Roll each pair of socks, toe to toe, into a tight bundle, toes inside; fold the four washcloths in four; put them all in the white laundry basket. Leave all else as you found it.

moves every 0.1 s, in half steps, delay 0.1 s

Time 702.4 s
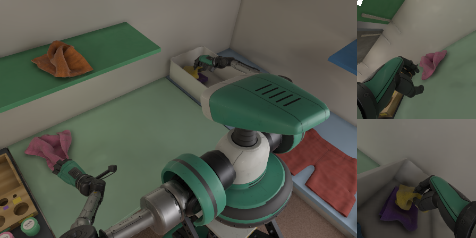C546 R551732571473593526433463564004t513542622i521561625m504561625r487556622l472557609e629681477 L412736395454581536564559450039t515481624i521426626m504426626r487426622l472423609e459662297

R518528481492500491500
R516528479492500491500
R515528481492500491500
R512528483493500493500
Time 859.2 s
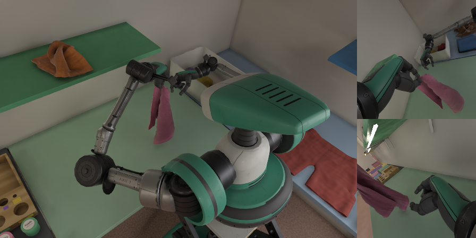C546 R517707492465550421408500540015t515525624i515568625m506544575r490540566l478539560e626693475 L497665451509596525468527409000t517460623i517443624m506455563r490457556l478458551e452680362

hold
L503498494496506493500
L506498492492512486500
L507498490491514481500
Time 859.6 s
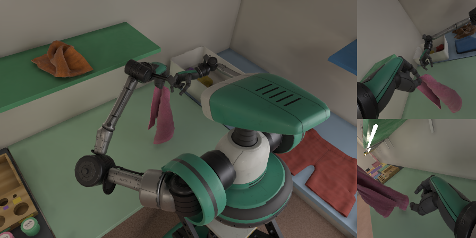C546 R517707492465550421408500540015t515525624i515568625m506544575r490540566l478539560e626693475 L497665450513596523466526410000t517460623i517443624m506455563r490457556l478458551e452680363

L507498490489514480500
L509498489489514480500
L509498489489512480500
L507498490489512480500
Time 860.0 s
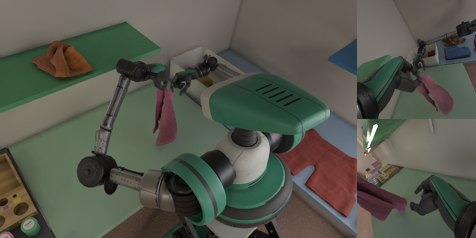C546 R517707492465550421408500540015t515525624i515568625m506544575r490540566l478539560e626693475 L500664448529595514461525412000t517460623i517443624m506455563r490457556l478458551e453683364

L507500490491514481500
L507500490491514481500
L509500489488514481500
L509500492488514481500
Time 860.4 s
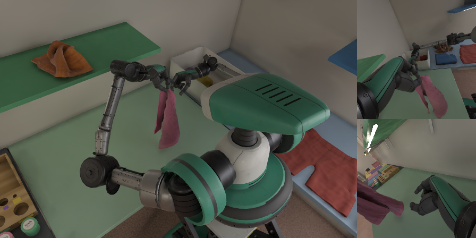C546 R517707492465550421408500540015t515525624i515568625m506544575r490540566l478539560e626693475 L502664445544590504456525414000t517460623i517443624m506455563r490457556l478458551e454686365

L509500492491514481500
L507500490491512481500
L507500490489512480500
L509500489489514480500
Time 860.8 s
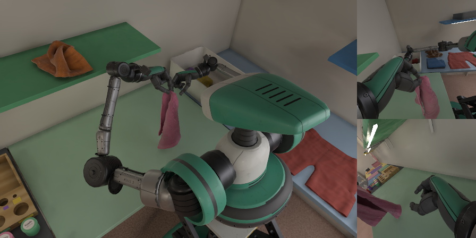C546 R517707492465550421408500540015t515525624i515568625m506544575r490540566l478539560e626693475 L504664443556583493451525416000t517460623i517443624m506455563r490457556l478458551e456688367

L510500490488514481500
L509500492489512483500
L509500492491512481500
L509502489491514481500
